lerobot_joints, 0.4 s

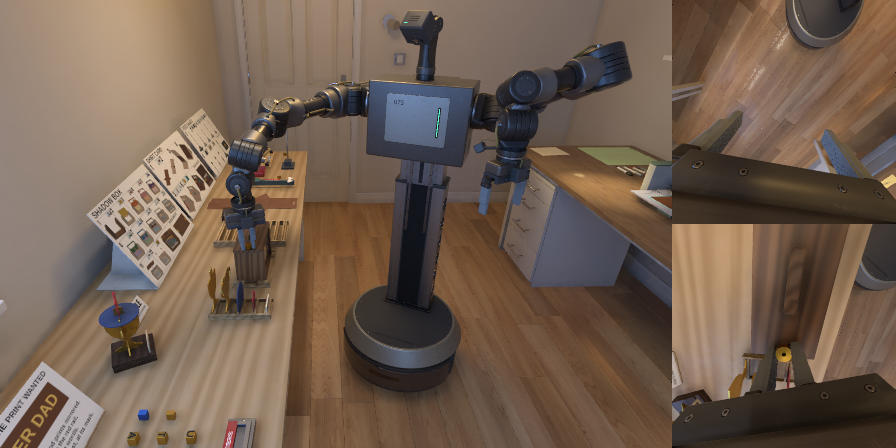R joints 92 24 -113 45 -75 17 68, 661 -357 147, 0 0 -100, -72 70 0, 20. L joints 130 41 -123 112 -74 25 -153, 485 321 339, 0 1 -100, -78 63 1, 110. Torso joints 754. Base. Camera 1545 316 793, -81 -35 -47, -40 92 1
{"right_j1.pos": 91.7, "right_j2.pos": 23.5, "right_j3.pos": -112.7, "right_j4.pos": 45.4, "right_j5.pos": -75.2, "right_j6.pos": 16.6, "right_j7.pos": 68.0, "right_grip.pos": 18, "left_j1.pos": 129.9, "left_j2.pos": 40.7, "left_j3.pos": -123.3, "left_j4.pos": 111.9, "left_j5.pos": -74.5, "left_j6.pos": 25.1, "left_j7.pos": -153.0, "left_grip.pos": 100, "t1.pos": 754.4, "forward.pos": 0.0, "left.pos": 0.0, "turn_left.pos": 0.0}

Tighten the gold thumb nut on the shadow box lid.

{"right_j1.pos": 91.9, "right_j2.pos": 24.0, "right_j3.pos": -112.0, "right_j4.pos": 46.6, "right_j5.pos": -75.6, "right_j6.pos": 15.8, "right_j7.pos": 73.7, "right_grip.pos": 13, "left_j1.pos": 129.9, "left_j2.pos": 40.8, "left_j3.pos": -123.4, "left_j4.pos": 112.0, "left_j5.pos": -74.4, "left_j6.pos": 25.0, "left_j7.pos": -152.9, "left_grip.pos": 100, "t1.pos": 755.5, "forward.pos": -0.1, "left.pos": 0.0, "turn_left.pos": 0.0}
